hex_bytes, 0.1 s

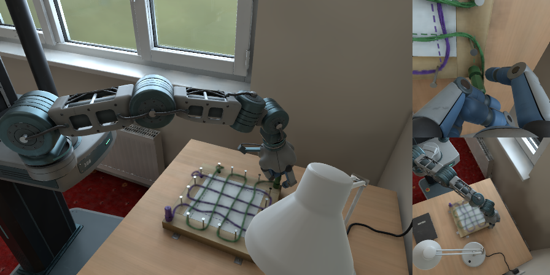R 228 606 645, 27 95 15, 84 -30 44, 0, tips 0 24 125, 22 0 158, 0 -18 94, -22 0 158. Base. Camera 665, 0 57 82, 100 0 0

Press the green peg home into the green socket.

8097F0827800800800FFF800800800800800800800800800800800800800800800
